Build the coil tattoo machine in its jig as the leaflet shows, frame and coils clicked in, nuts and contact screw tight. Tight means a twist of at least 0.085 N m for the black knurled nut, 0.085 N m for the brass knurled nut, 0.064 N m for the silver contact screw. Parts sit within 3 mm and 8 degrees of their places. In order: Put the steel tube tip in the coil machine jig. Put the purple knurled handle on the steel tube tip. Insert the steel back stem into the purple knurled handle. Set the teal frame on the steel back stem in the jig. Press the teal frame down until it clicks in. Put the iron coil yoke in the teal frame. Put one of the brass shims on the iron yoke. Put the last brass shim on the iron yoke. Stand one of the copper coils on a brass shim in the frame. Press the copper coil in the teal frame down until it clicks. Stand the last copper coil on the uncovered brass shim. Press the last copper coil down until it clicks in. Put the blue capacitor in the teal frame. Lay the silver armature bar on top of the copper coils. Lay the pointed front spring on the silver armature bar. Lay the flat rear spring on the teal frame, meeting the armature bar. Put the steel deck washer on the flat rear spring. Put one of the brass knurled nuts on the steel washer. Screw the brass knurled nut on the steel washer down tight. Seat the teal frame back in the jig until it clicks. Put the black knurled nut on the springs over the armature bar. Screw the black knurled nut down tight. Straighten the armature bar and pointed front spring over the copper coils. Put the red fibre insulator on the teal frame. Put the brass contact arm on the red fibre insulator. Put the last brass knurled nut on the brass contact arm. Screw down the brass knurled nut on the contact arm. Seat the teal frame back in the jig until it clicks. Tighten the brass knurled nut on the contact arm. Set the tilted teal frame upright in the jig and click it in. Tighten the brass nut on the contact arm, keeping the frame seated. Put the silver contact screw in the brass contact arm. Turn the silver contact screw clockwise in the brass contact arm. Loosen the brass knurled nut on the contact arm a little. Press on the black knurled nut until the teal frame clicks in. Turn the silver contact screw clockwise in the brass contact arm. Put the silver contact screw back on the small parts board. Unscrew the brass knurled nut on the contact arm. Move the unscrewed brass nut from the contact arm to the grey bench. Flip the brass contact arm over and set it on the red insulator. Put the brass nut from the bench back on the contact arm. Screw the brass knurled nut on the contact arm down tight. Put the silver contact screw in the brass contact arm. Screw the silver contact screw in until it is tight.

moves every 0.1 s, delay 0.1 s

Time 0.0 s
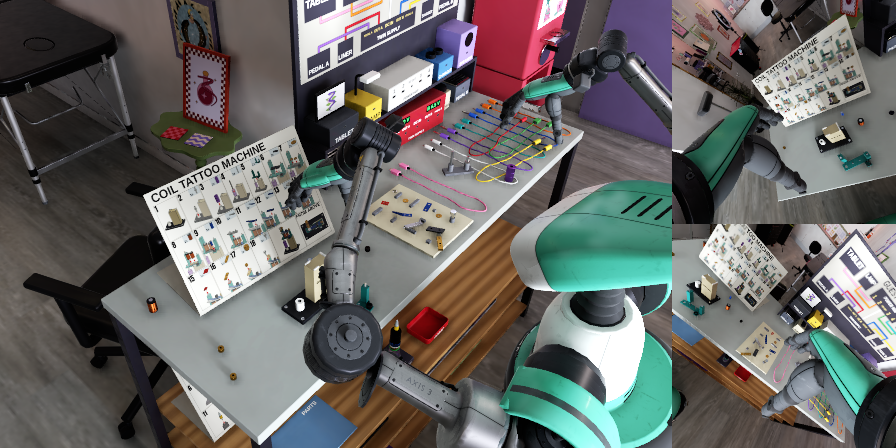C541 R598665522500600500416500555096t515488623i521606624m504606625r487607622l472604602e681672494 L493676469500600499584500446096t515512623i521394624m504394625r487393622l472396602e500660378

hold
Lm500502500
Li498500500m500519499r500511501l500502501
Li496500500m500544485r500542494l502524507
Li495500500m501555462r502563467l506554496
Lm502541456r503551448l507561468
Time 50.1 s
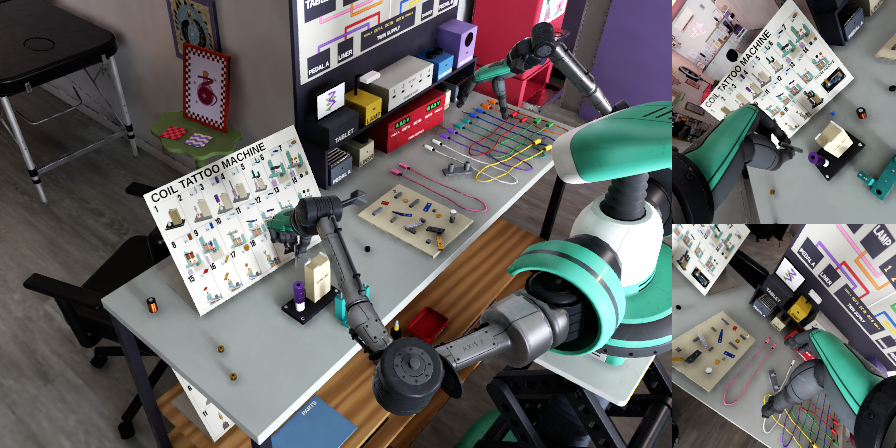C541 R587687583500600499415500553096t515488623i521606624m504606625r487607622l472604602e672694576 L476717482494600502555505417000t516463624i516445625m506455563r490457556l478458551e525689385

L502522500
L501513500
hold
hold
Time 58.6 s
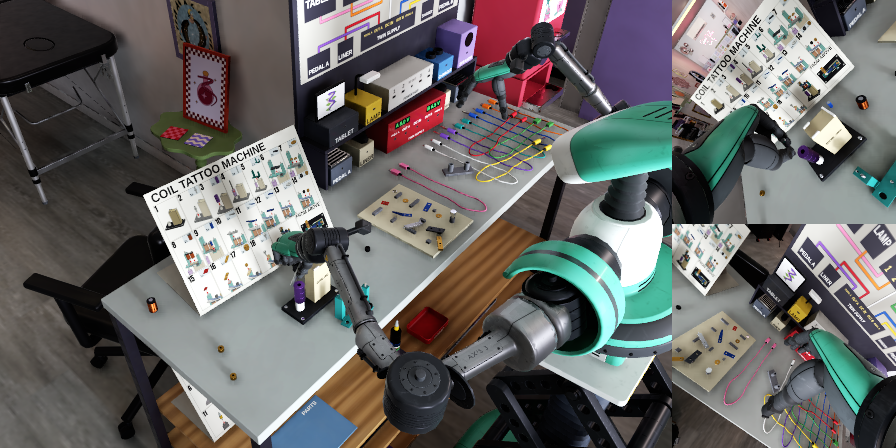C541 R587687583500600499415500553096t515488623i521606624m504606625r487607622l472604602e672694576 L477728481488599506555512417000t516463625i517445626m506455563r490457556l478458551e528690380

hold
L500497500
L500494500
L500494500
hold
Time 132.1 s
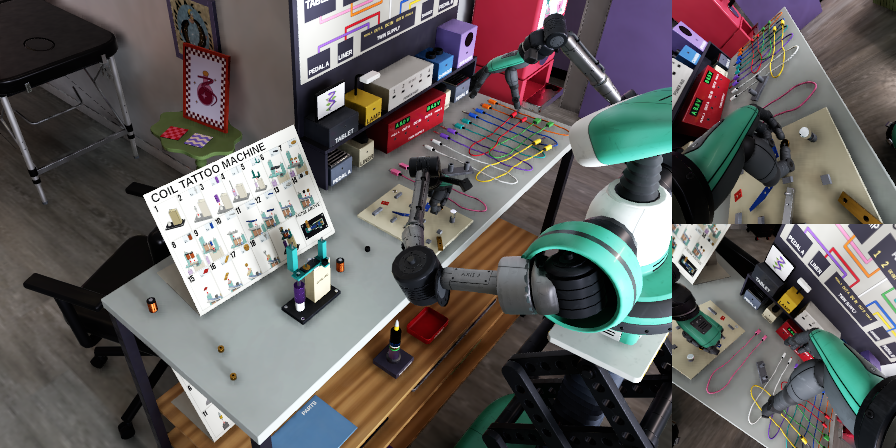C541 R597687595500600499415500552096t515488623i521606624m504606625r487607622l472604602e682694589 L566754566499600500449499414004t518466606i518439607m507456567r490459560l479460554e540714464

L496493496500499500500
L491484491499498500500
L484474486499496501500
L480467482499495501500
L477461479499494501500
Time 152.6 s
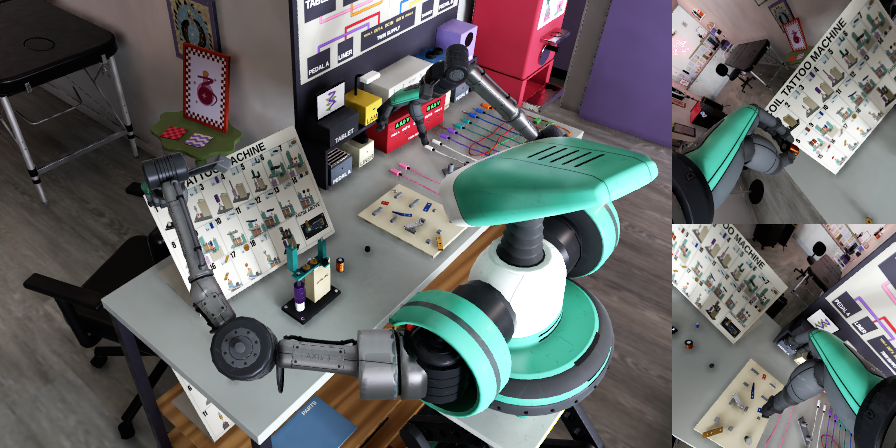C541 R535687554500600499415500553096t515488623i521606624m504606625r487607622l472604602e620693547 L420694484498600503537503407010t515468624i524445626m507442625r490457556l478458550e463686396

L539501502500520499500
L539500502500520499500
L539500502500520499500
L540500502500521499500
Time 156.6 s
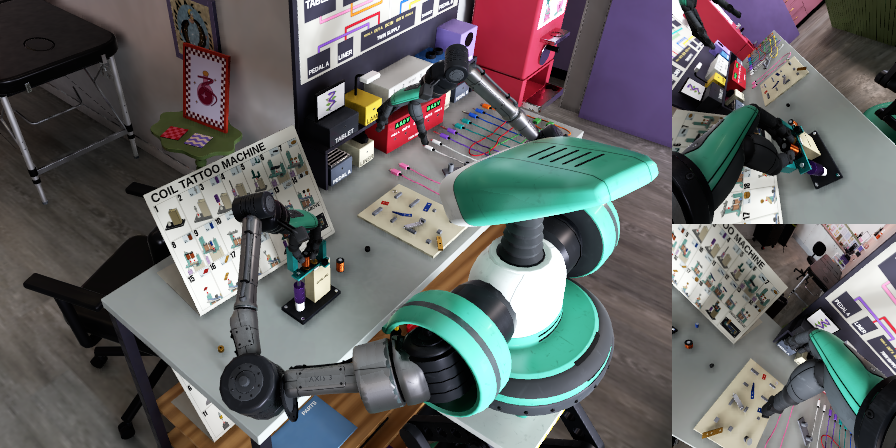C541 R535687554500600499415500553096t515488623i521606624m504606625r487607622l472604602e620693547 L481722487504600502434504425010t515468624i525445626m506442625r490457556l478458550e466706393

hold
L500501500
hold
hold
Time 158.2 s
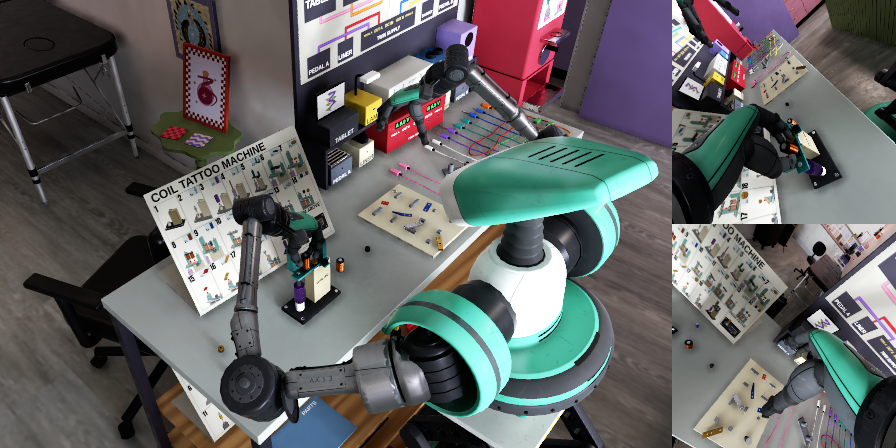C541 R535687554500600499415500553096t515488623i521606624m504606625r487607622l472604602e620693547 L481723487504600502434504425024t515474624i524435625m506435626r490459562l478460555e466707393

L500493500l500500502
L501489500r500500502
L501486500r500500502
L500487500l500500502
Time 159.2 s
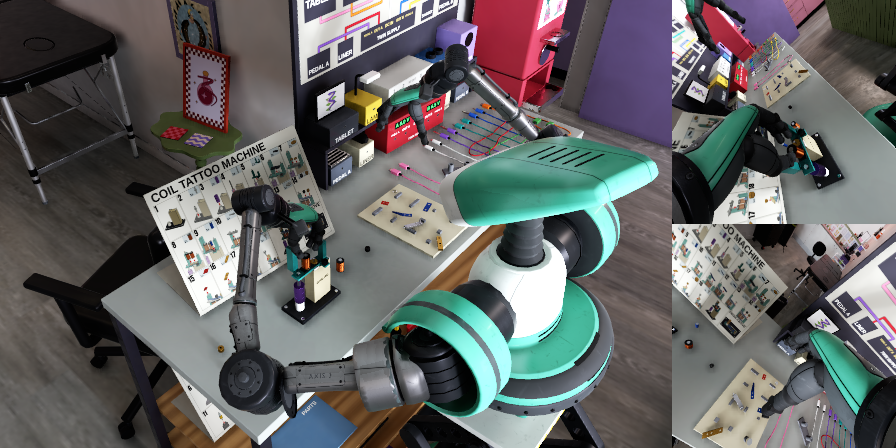C541 R535687554500600499415500553096t515488623i521606624m504606625r487607622l472604602e620693547 L481718487504600502435504425022t515472624i524435625m506435626r490460566l479460559e465705394

L499499501502491499500
L499499501502491499500
L500498501503491500500
L500498502503491499500
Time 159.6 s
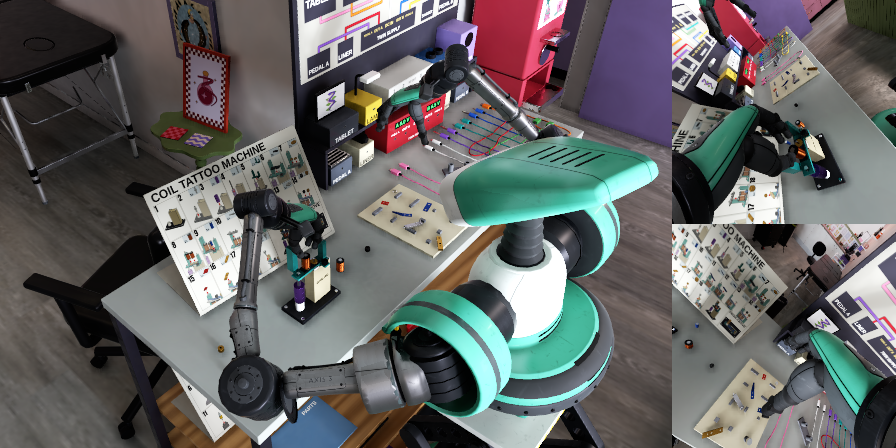C541 R535687554500600499415500553096t515488623i521606624m504606625r487607622l472604602e620693547 L481717488505600506445507417022t515472624i524435625m506435626r490460566l479460559e465705391

L500499502503490499500
L500499501503490499500
L500498501503491499500
L500498501503491499500
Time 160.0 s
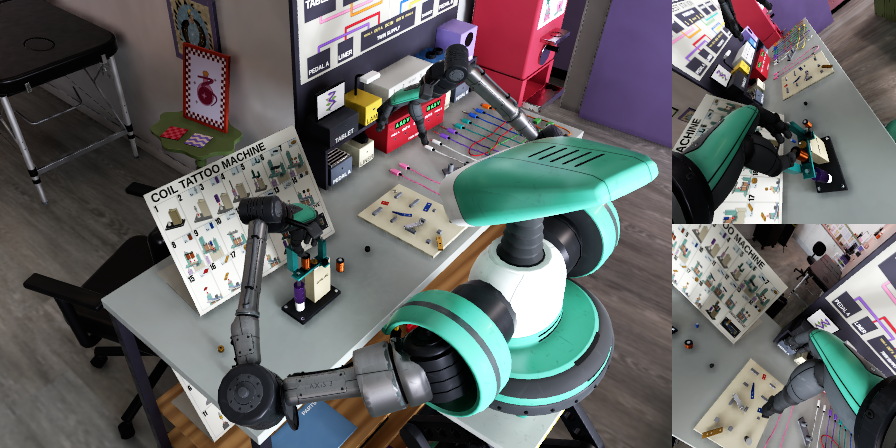C541 R535687554500600499415500553096t515488623i521606624m504606625r487607622l472604602e620693547 L481717488505599510455511411022t515472624i524435625m506435626r490460566l479460559e466706388

L499499501502490499500
L500499501502490499500
L500499502503491499500
L500499502503491500500
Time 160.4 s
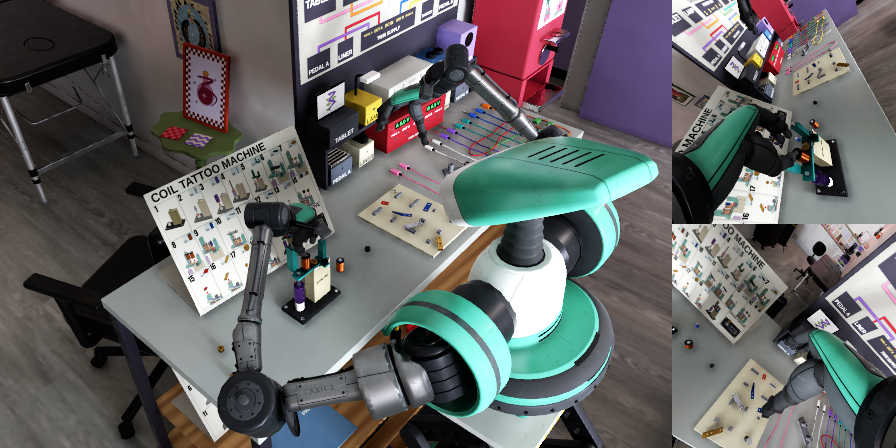C541 R535687554500600499415500553096t515488623i521606624m504606625r487607622l472604602e620693547 L481716489504599514467514407022t515472624i524435625m506435626r490460566l479460559e466706385

L500499501503491500500
L501499501502491499500e500496492
L500499501502491499500
L500498502503490499500
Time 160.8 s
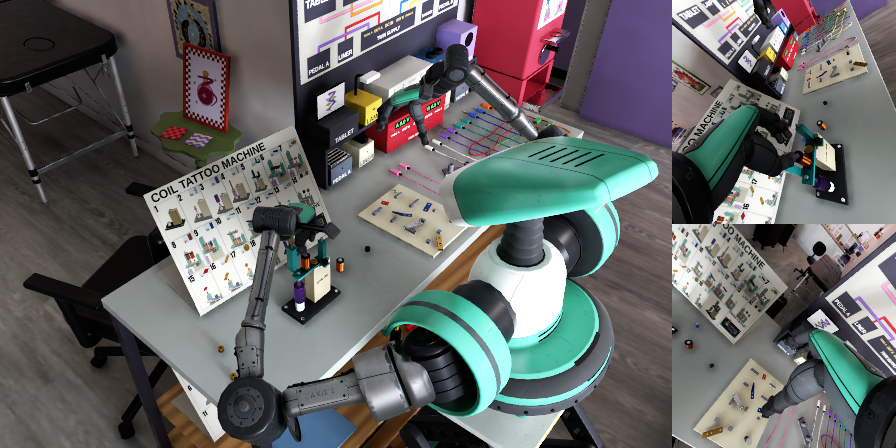C541 R535687554500600499415500553096t515488623i521606624m504606625r487607622l472604602e620693547 L481716490503598518479518404022t515472624i524435625m506435626r490460566l479460559e466706382

L500499501503490499500
L500499501502491499500
L500500501502492500500
L500501501502493500500
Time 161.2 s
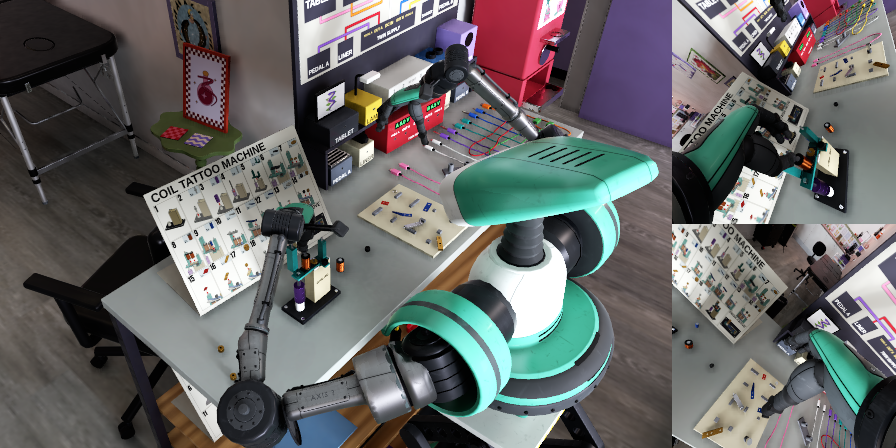C541 R535687554500600499415500553096t515488623i521606624m504606625r487607622l472604602e620693547 L481716491502598522493522403022t515472624i524435625m506435626r490460566l479460559e466705379

L500504501
L500506500
L501505500
hold
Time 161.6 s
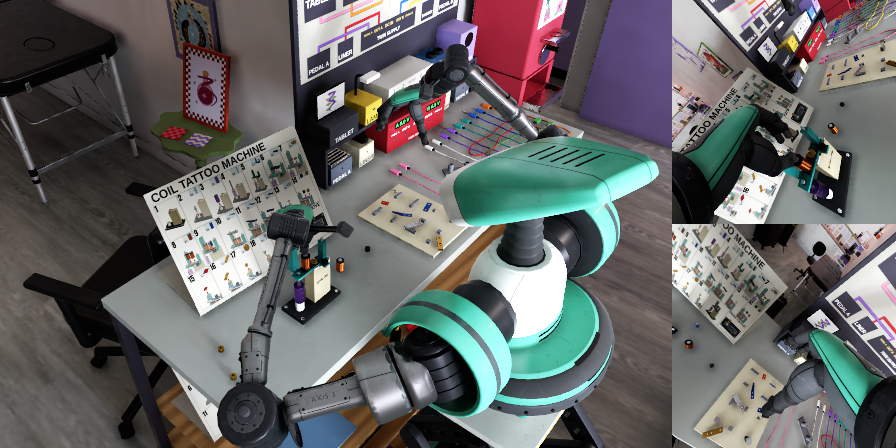C541 R535687554500600499415500553096t515488623i521606624m504606625r487607622l472604602e620693547 L481717491500597523499523403022t515472624i524435625m506435626r490460566l479460559e467706379

L500501500
hold
hold
hold
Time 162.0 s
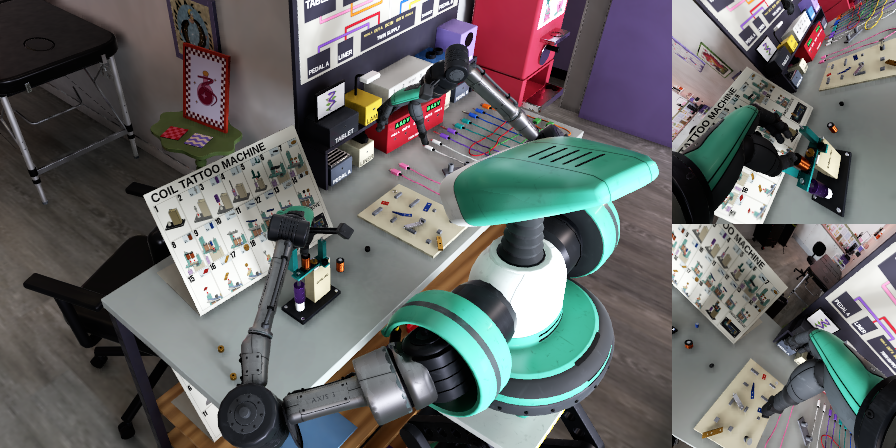C541 R535687554500600499415500553096t515488623i521606624m504606625r487607622l472604602e620693547 L481718491500597523498523403021t515471624i524435625m506435626r490460566l479460559e467706378

L500503500
L500506500t500501501
L500508500
L500511501t500503501
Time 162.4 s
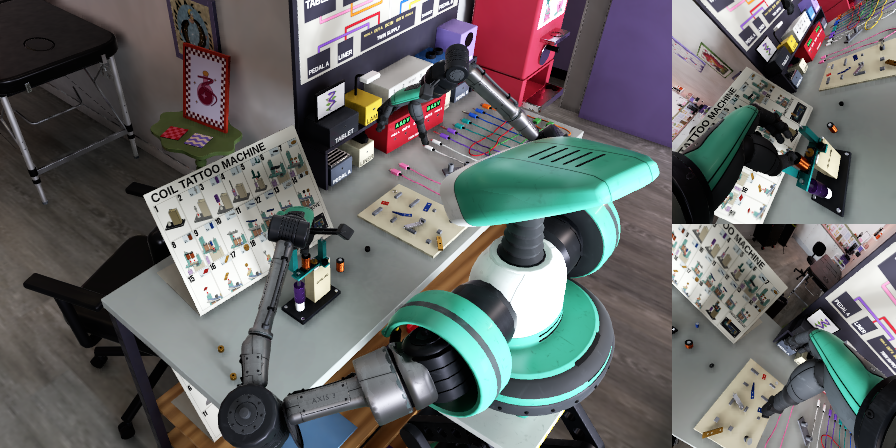C541 R535687553500600499415500553096t515488623i521606624m504606625r487607622l472604602e620693547 L481718491500597524498524403018t516468624i524435625m506435626r490460566l479460559e467706378

L499512501
L499514501t499507501
L499515502t499508502
Lt499510503
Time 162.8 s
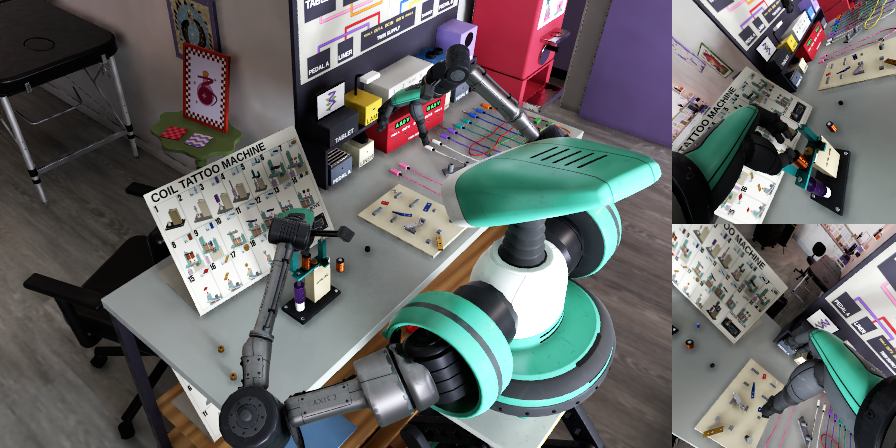C541 R535687553500600499415500553096t515488623i521606624m504606625r487607622l472604602e620693547 L481719490500597524498524403016t515466622i524435625m506435626r490460566l479460559e467706378

L499515503t499512503
L499516503t499513503
Lt499515503
Lt500516504
L498516503t500517504
L498517503t500518504
Lt500519504
Lt499520504
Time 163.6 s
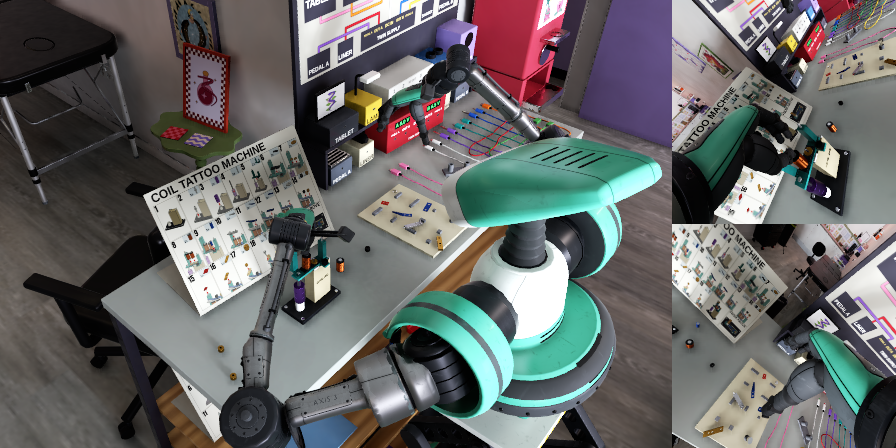C541 R535687553500600499415500553096t515488623i521606624m504606625r487607622l472604602e620693547 L481718490500597524498524403016t515466623i524435625m506435626r490460566l479460559e467706378

L498517503t499521504
L498517503t499522503
Lt499523503
Lt499524503
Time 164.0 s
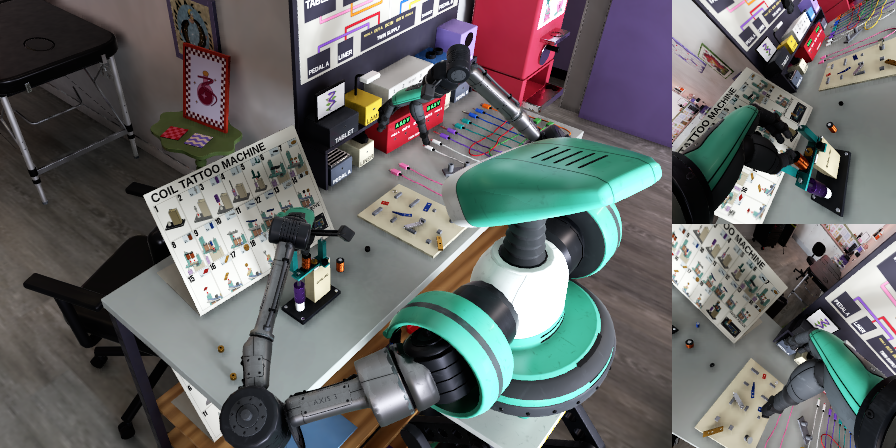C541 R535687553500600499415500553096t515488623i521606624m504606625r487607622l472604602e620693547 L481718491500597524498524403018t515467624i524435625m506435626r490460566l479460559e467706378

hold
Lt499523502
hold
L498518501t499523501
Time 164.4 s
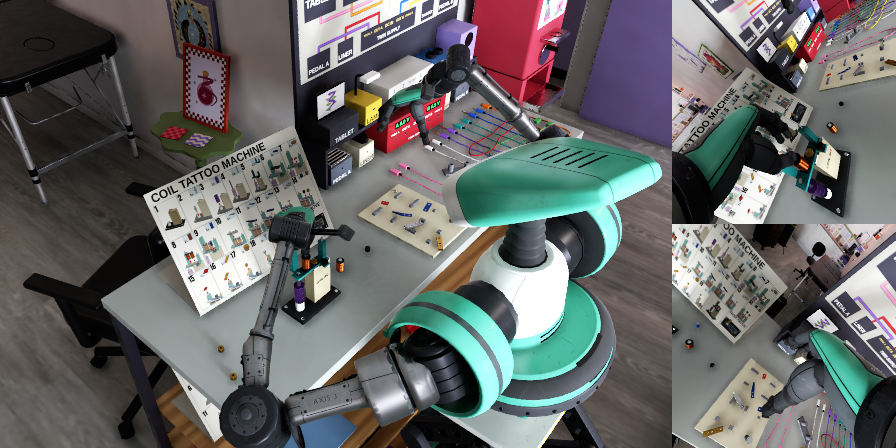C541 R535687553500600499415500553096t515488623i521606624m504606625r487607622l472604602e620693547 L481718491500597524498524403021t515470625i524435625m506435626r490460566l479460559e467706378

L499514501
L499508501
L499502500
L499497499
L499492498
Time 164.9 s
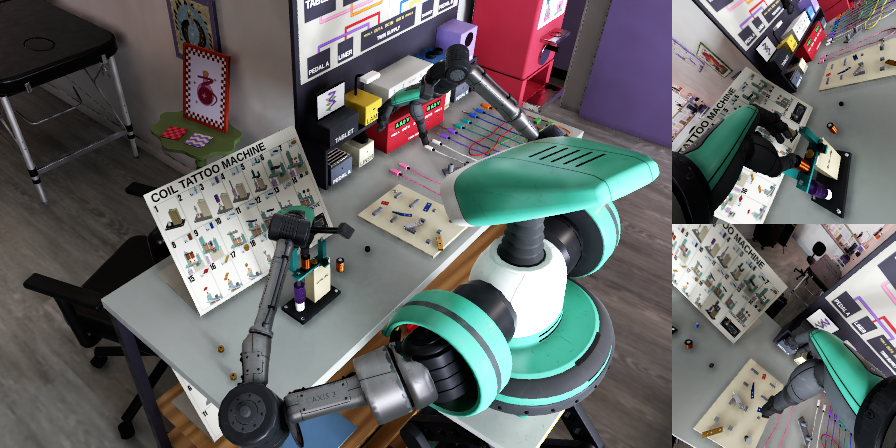C541 R535687554500600499415500553096t515488623i521606624m504606625r487607622l472604602e620693547 L481717491500597523498523403028t515478625i524435625m506435626r490460566l479460559e467706379

L500487499t500497500
L501489500t500484499
L500494500t501482499
hold
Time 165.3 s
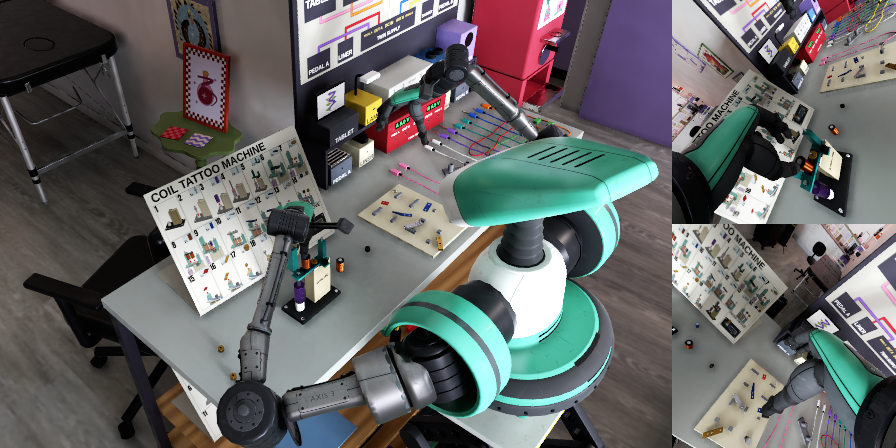C541 R535687554500600499415500553096t515488623i521606624m504606625r487607622l472604602e620693547 L481714491500597523498523403030t515480625i524435625m506435626r490460566l479460559e466705380

L499500500t500494499
hold
hold
hold
hold
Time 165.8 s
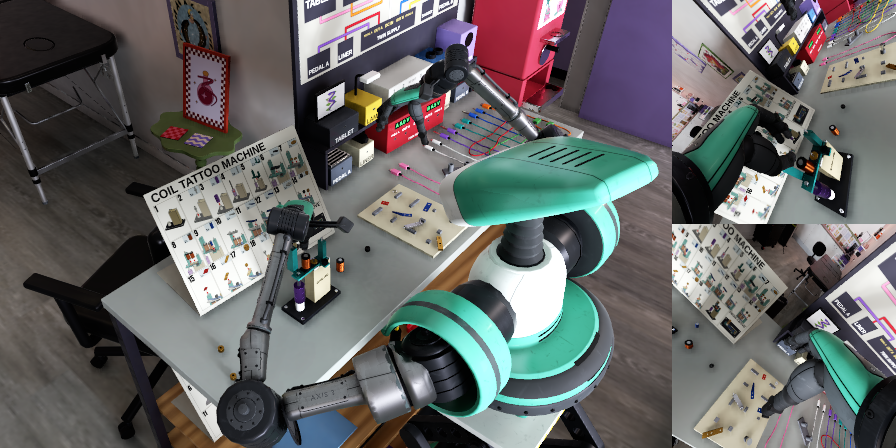C541 R535687554500600499415500553096t515488623i521606624m504606625r487607622l472604602e620693547 L481714491500597523498523403022t515471624i524435625m506435626r490460566l479460559e466705380

Ri501500500r500487501l500497502
Ri502500500m501500500r500460494l502476507
Ri502500500m502500500r502439468l506444494
Rm502500500r503450451l507439465
Rr502477453l504463454
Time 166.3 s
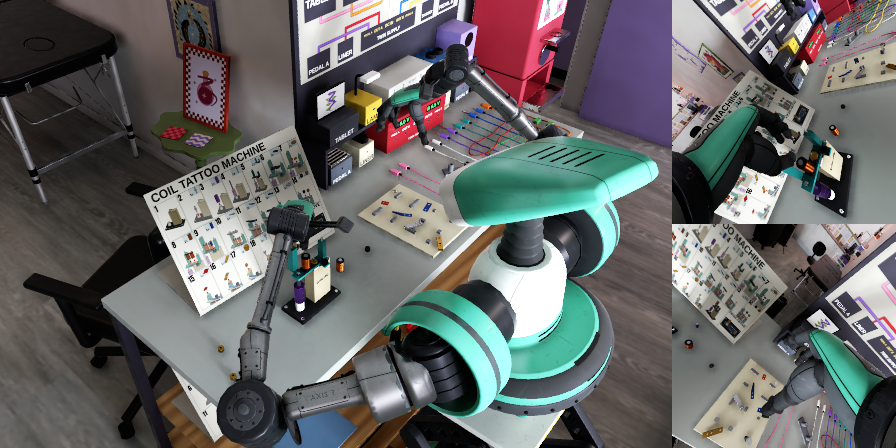C541 R535687554500600499415500553096t515488623i523605624m505606625r487564613l474575609e620693547 L481714491500597523498523403022t515471624i524435625m506435626r490460566l479460559e466705380

Rr501496475l501491465
Rr500500491l500500488
Rt500501500i501497501m500499500l501501495
R503507501t500506501i501490501m500493500r500500499 L498495498500499500500
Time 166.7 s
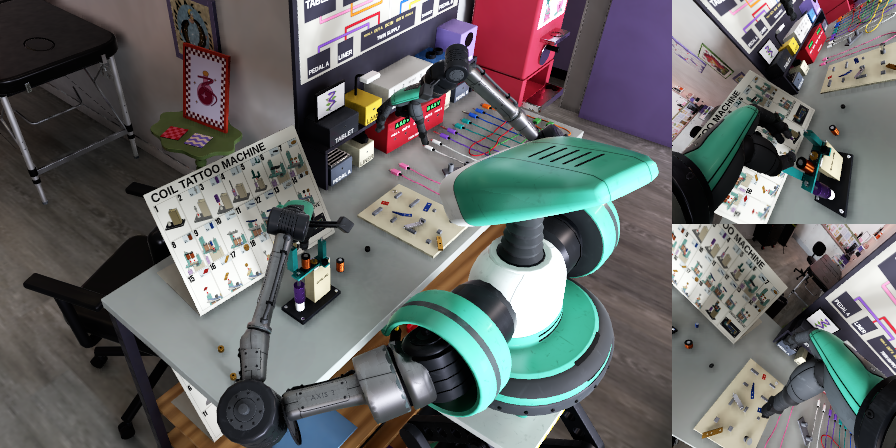C541 R535687554500600499415500553096t515488623i523606624m506606625r490540567l478538562e620693547 L481714491500597523498523403022t515471624i524435625m506435626r490460566l479460559e466705380

R506518504500499500500t500511501i500485501m500488500 L495489495499497500500
R510530507500498501500t500515501i500488500m500488500 L489484488497493499500
R513539508501498501500t500513500i500489500m500488500 L483482480496488498500
R516545509501498501500t500512500i500489500m500488500 L479480475495485498500
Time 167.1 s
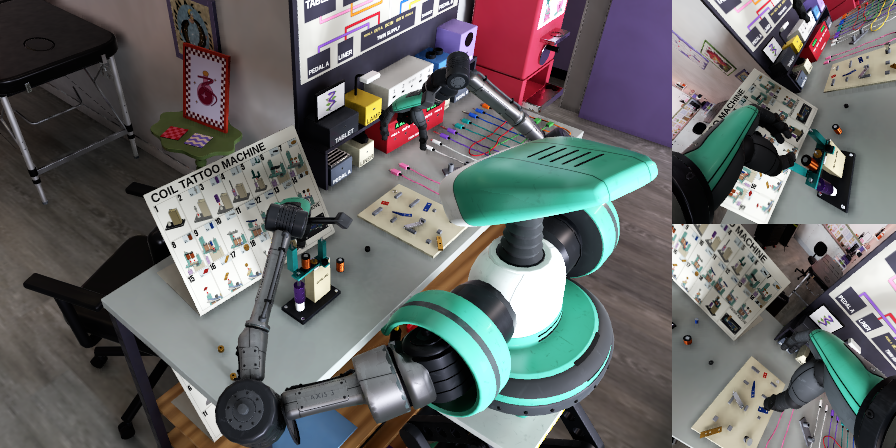C541 R537694555500600499415500552079t515499624i524591626m506595625r490540566l479539560e626695545 L478710489500598522503522402022t515471624i524435625m506435626r490460566l479460559e466703379

R516547510501498501500t500513500i500489500m500488500 L476479472494484499500
R516549511500497501500t500513500i500489500m500488500 L475479472494484498500
R516550511500497501500t500511500i500489500m500488500 L474479472494484498500
R516549511500498501500t500509500i500494500m500489500 L474479472494484498500
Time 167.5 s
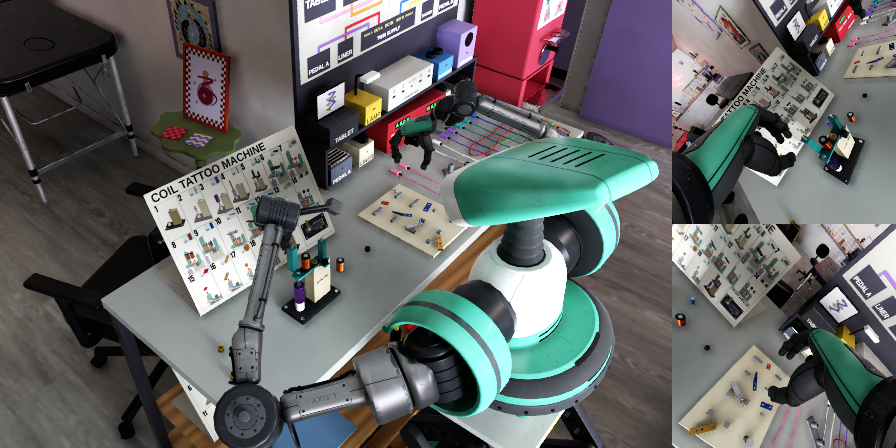C541 R543713559498600500413499549049t515515624i524578626m506580625r490540566l479539560e645693539 L469702478498599515525514404022t515471624i524435625m506435626r490460566l479460559e466697373

R516548510501498501500t500502500i500496500m500495500 L473479472493483498500
R515545510501498501500t500503500m500497500 L474479472494483498500
R513539509501498501500t500503499i500496499m500498499 L474480473494484499500
R509526507t500499500i500499500m500499500 L476481475494485499500
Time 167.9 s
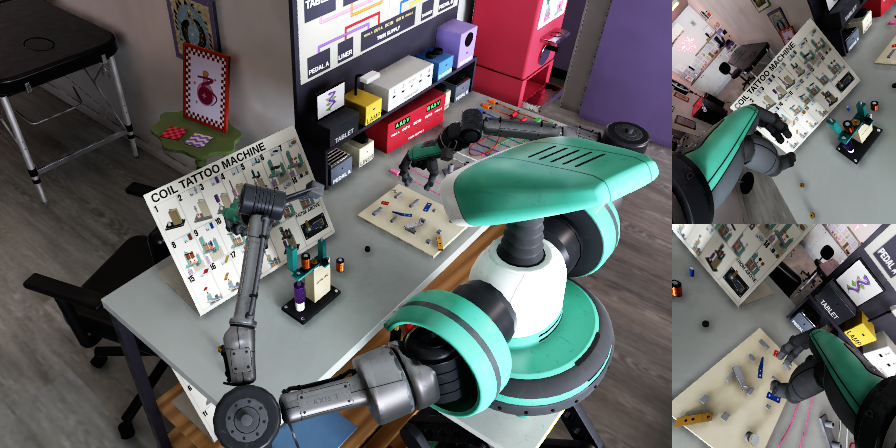C541 R550732563498600501411498546034t515522624i524570626m506571625r490540566l479539560e655682532 L458694466499600506546506412022t515471624i524435625m506435626r490460566l479460559e466692370

R504512503500499501500t500501500i500501500 L480483478494487499500
Ri500501500 L487489485496492499500
hold
L499499499500499500500
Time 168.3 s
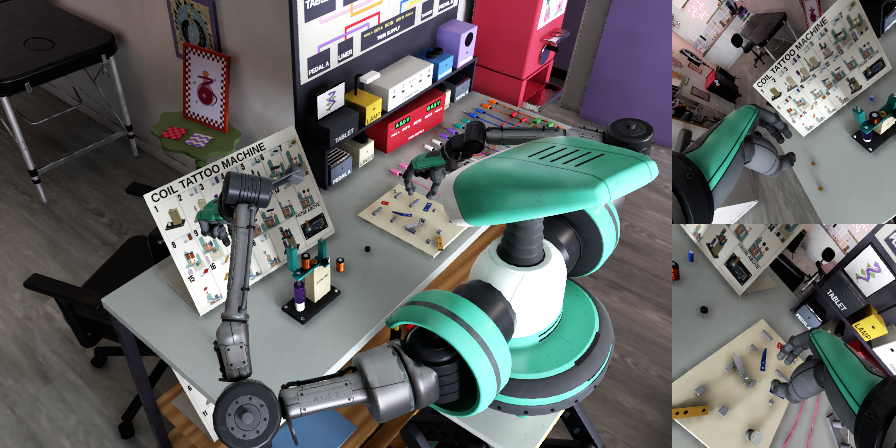C541 R552739565496600501411496545031t515523624i524570625m506570625r490540566l479539560e656679531 L450687457500600499562499421022t515471624i524435625m506435626r490460566l479460559e466689370

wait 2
L500500500
hold
L500501500
R500499499
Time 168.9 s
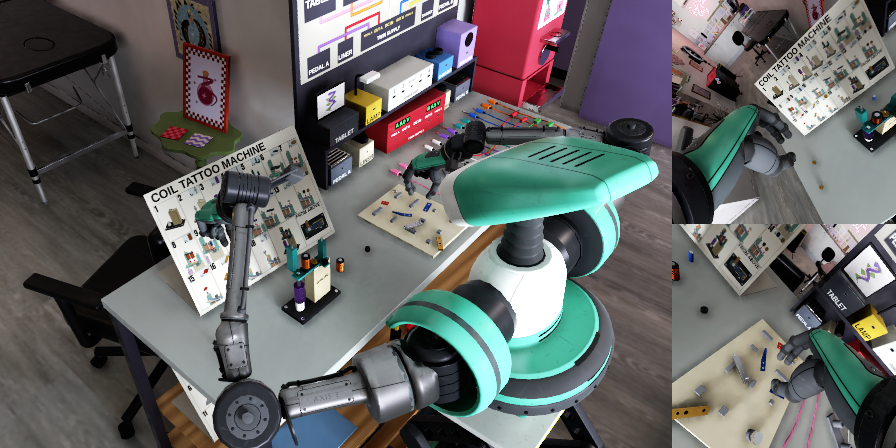C541 R552739565496600501411496545031t515524624i524569625m506570625r490540566l479539560e656679531 L450687457500600499562499422022t515471624i524435625m506435626r490460566l479460559e466689370

hold
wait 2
B500501502
B498501510
B494502523
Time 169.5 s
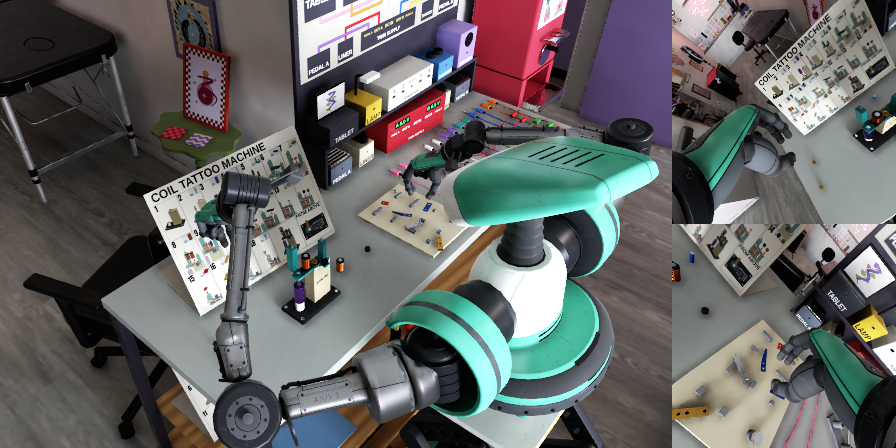C541 R551739564496600501410496544031t515524624i524569625m506570625r490540566l479539560e655679531 L450687456500600499563499422022t515471624i524435625m506435626r490460566l479460559e467689369

B489503539
B485505552
L500499497500500500500 B482506563
B481506572
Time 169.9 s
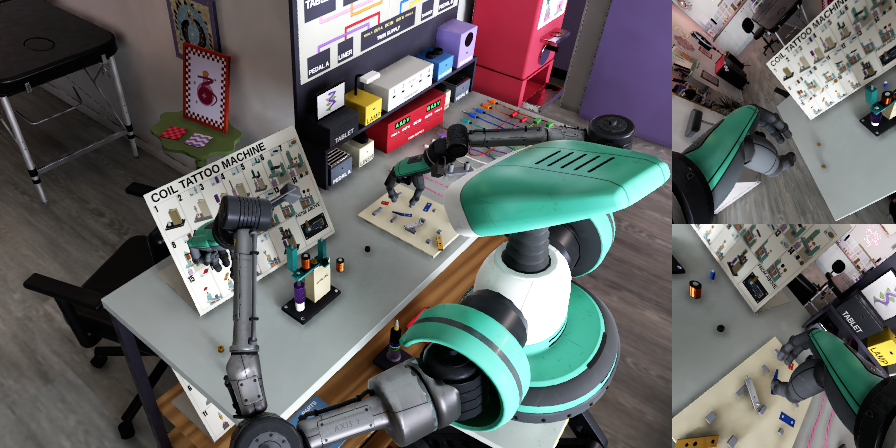C541 R538739556496600500406496534031t515524624i524569625m506570625r490540566l479539560e648679534 L450687437500600499571499430022t515471624i524435625m506435626r490460566l479460559e474689356

B479506577
B479506579
B479507576
L502499499 B481506572
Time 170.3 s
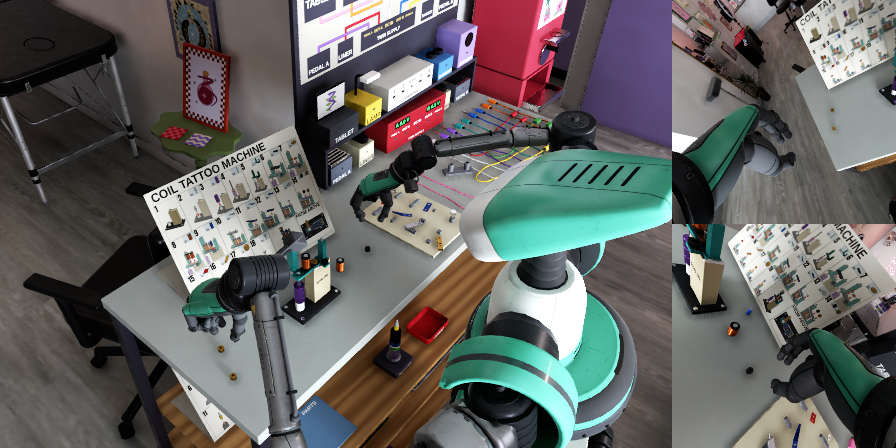C541 R516739537496600500401496513031t515524624i524569625m506570625r490540566l479539560e629679539 L455688402501600499584499446022t515471624i524435625m506435626r490460566l479460559e496689329

B483506563
B486505552
B490504537
B494502522
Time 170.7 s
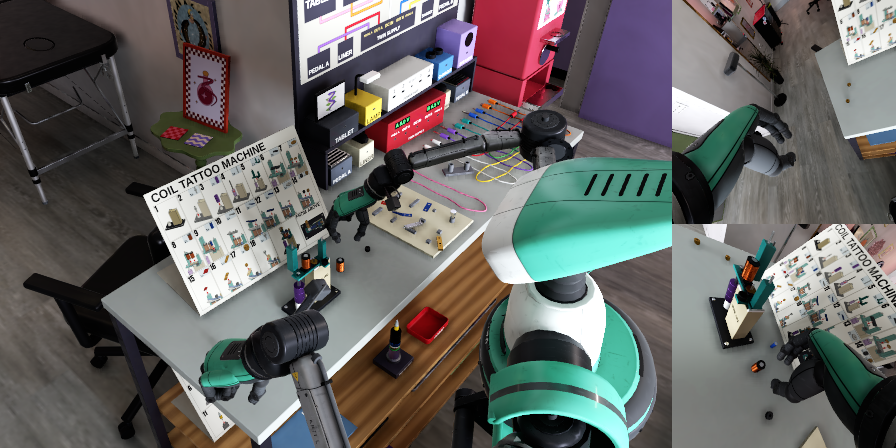C541 R503739519496600499400496497031t515524624i524569625m506570625r490540566l479539560e612679539 L465687375501600499592499461022t515471624i524435625m506435626r490460566l479460559e519689309

hold
hold
hold
R499500500
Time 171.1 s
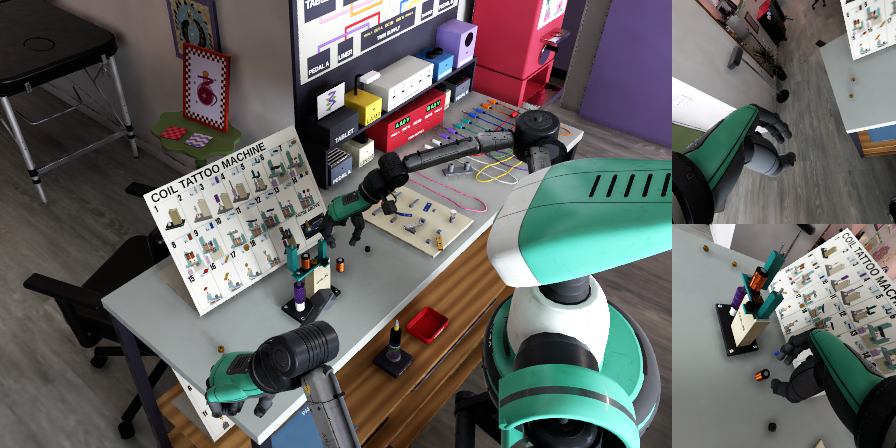C541 R501739516496600499400496494031t515524624i524569625m506570625r490540566l479539560e608679539 L466687372501600499593499463022t515471624i524435625m506435626r490460566l479460559e524689305

hold
hold
hold
hold
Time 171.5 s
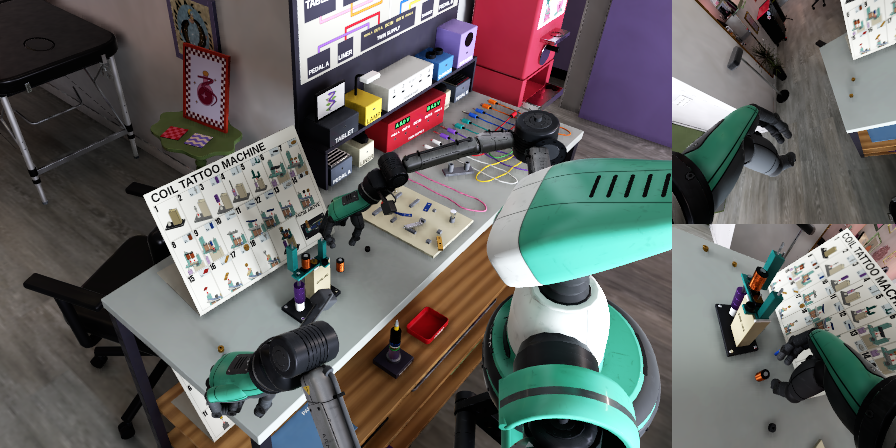C541 R501739516496600499400496494031t515524624i524569625m506570625r490540566l479539560e608680539 L466687372501600499593499463022t515471624i524435625m506435626r490460566l479460559e524689305

R499508499
R498516498500499500500
R498522498
R498520499500499500500
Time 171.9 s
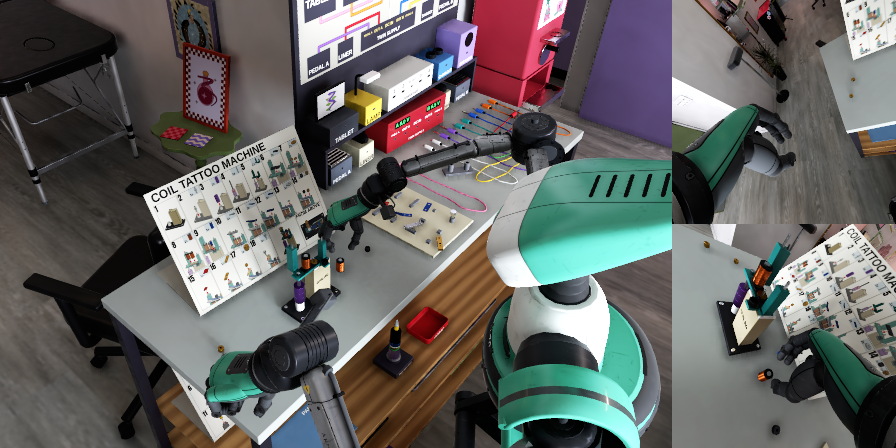C541 R500743516497600499400497493031t515524624i524569625m506570625r490540566l479539560e607681539 L466687372501600499593499463022t515471624i524435625m506435626r490460566l479460559e524689305

R499513499
hold
hold
R500499500
hold
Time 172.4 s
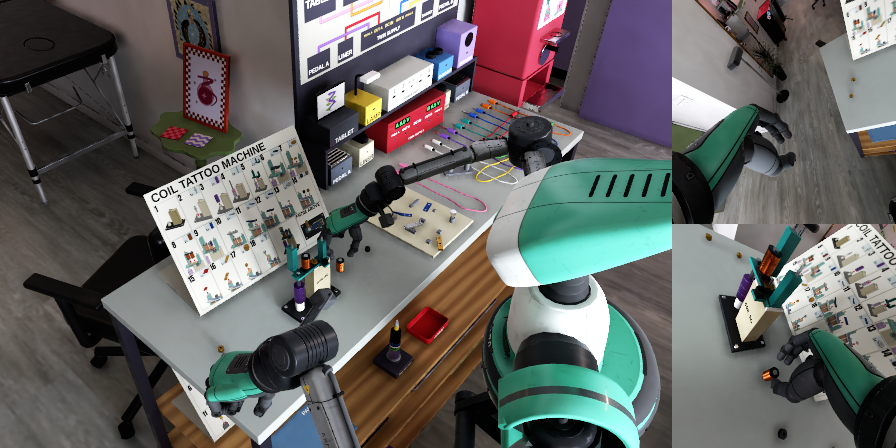C541 R500748515497600499400497493031t515524624i524569625m506570625r490540566l479539560e606683540 L466687372501600499593499463022t515471624i524435625m506435626r490460566l479460559e524689305

R500504500
R500511500499499500500
R500516500
R500516500
R500512499
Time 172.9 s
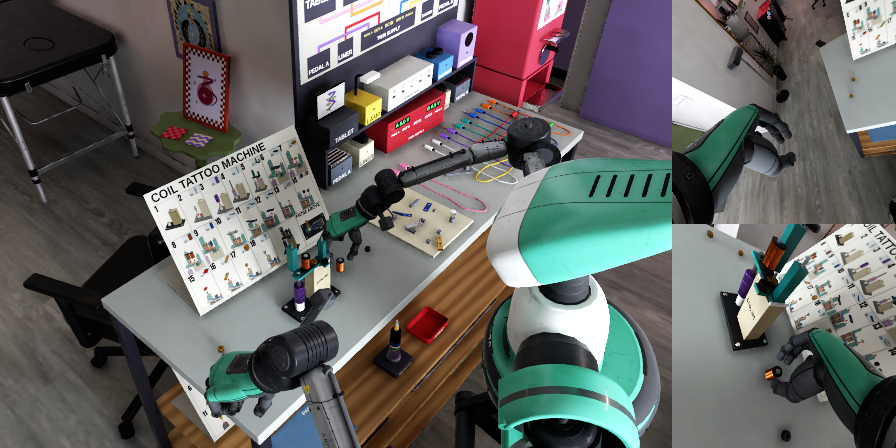C541 R500751515497600498400497492031t515524624i524569625m506570625r490540566l479539560e606685540 L466687372501600499593499463022t515471624i524435625m506435626r490460566l479460559e524689305

hold
R500501500
hold
Rt500505500i500496500m500495500
hold
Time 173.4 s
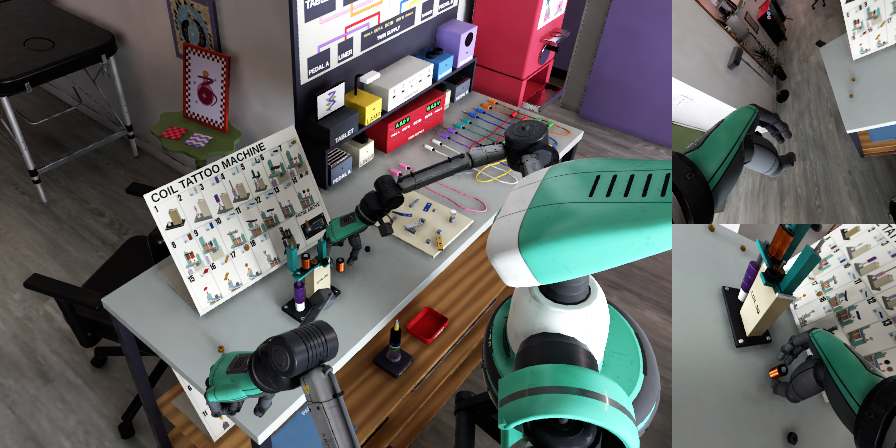C541 R500754515497600498400497492031t515524624i524569625m506570625r490540566l479539560e605686540 L466687372501600499593499463022t515471624i524435625m506435626r490460566l479460559e524689305

Ri500496500m500495500
Rt500504500i500496500m500495500
Rt500504500i500496500m500495500
Rt500504500i500496500m500495500
